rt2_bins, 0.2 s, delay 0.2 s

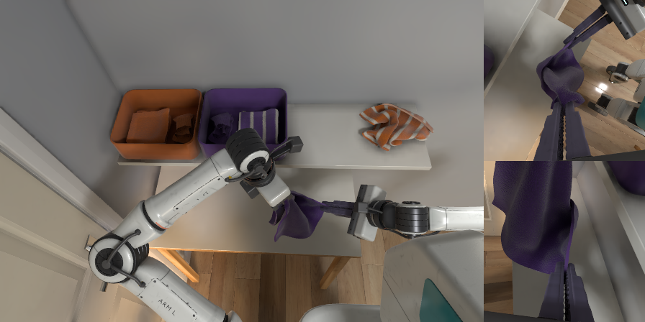R 435 59 1042, 39 57 -73, 92 -31 25, 3. L 381 202 1196, 7 -19 -98, -80 -60 6, 5. Base. Camera 61 202 1923, 51 11 -86, 6 -99 -8

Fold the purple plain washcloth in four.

0 125 119 143 111 138 132 244 132 139 114 107 119 114 243 128 128 128
